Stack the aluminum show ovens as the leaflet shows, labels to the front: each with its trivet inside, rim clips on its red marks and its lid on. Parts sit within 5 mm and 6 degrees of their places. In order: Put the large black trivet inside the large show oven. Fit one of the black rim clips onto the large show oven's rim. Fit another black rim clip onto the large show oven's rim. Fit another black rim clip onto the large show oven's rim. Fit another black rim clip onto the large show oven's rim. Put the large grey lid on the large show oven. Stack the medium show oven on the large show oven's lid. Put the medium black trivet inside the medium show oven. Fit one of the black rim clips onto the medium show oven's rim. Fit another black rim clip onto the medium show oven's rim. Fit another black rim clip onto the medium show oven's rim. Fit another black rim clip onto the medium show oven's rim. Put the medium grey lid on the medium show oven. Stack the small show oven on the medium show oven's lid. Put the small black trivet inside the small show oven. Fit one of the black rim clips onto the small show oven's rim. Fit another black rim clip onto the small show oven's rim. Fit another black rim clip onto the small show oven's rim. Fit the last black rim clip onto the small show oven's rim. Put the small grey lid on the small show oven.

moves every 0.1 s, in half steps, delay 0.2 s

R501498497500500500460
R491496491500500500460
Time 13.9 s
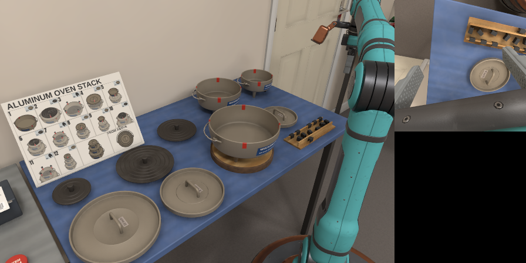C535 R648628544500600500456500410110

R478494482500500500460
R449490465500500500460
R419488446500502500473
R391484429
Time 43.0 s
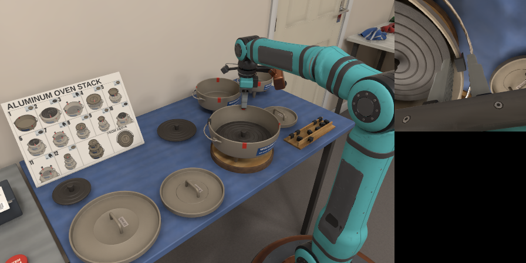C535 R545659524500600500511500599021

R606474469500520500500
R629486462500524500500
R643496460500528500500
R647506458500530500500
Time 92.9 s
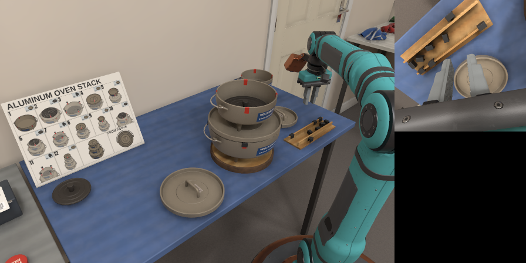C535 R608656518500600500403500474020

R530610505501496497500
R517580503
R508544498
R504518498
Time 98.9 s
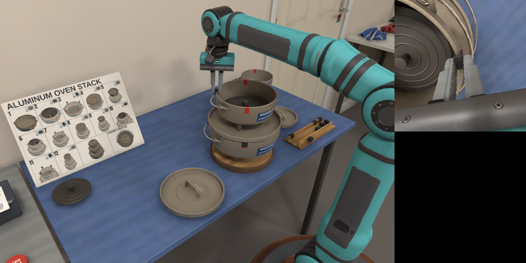C535 R515628496500600500401500511012

hold
hold
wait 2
R502482499
R509466500
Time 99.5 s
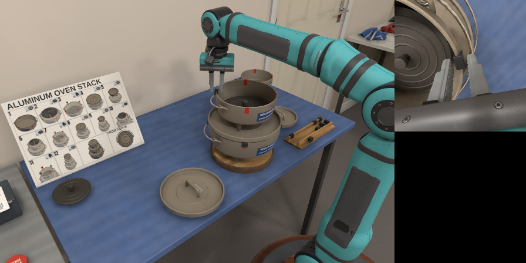C535 R515629496500600500401500511021

R541458502500494500500
R579464505500488500500
R621476509500480500500
R645486512503476501508
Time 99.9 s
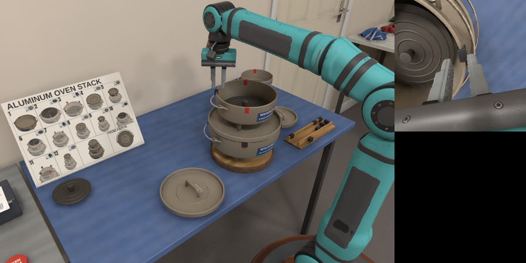C535 R518624496500600500400500509021

R657494513502474499500
R661498513502474499500
R661500513499474498500
R662502515499474498500
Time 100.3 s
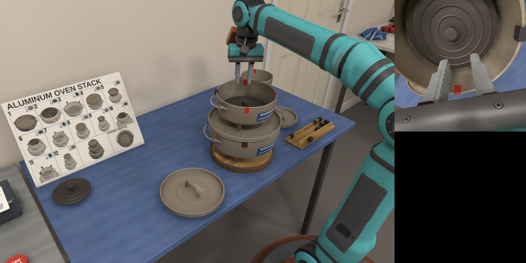C535 R541622499499600500400499496029

R661512513501472497500
R657526513502472499500
R649552512502470499500
R639574513501468497500
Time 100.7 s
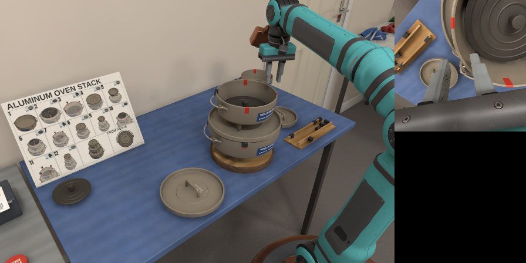C535 R568623502499600500402499480029

R626598511501468497500
R612614509501468497500
R600626508501470497500
R589634507501470497500
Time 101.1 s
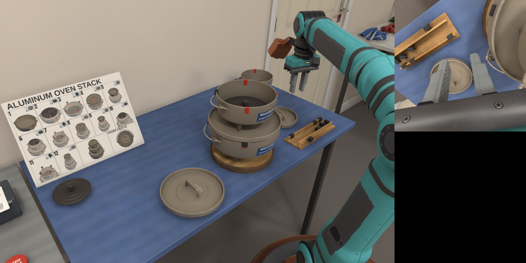C535 R588633504499600500406499465029

R580640507501470497500
R572644504499472498500
R563638504500474500500
R551628504500478500500
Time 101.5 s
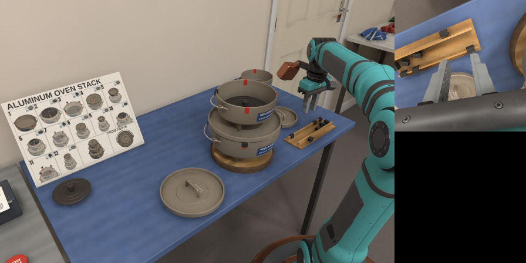C535 R604658506500600500415500448029

R536600500502484499500
R521574498501490497500
R508540498
hold
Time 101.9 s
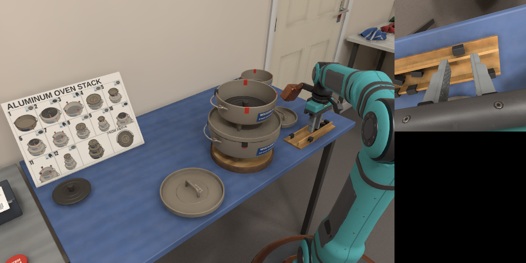C535 R612678507499600500422499438029

hold
R501498497
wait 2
R502510499501498502500
R502524499
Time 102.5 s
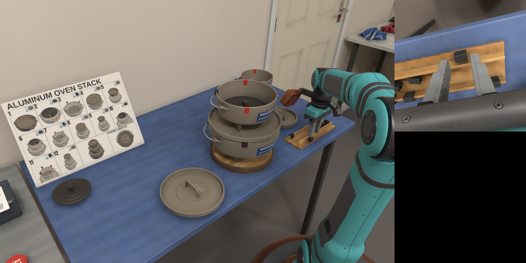C535 R613682507500600500422500437029

R501532497
R501530497
R501520497
R502514499
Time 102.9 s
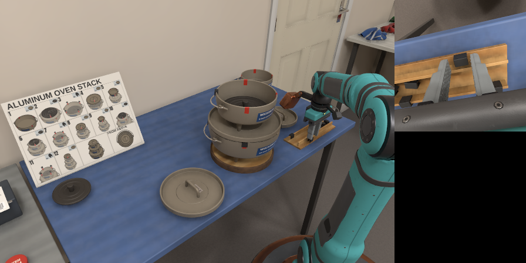C535 R613686507500600500423500436029

hold
hold
hold
R501498497500500500471
